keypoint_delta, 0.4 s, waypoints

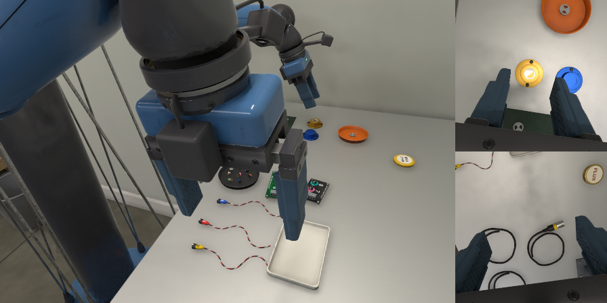R -7 206 203, 13 99 5, 90 -9 -42, 94. L 200 390 779, 38 91 -16, -39 0 -92, 46. Base. Camera 469, -5 57 82, 100 8 0

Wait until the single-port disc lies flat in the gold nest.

R500500500 L454476520533480486533480486 B500500500
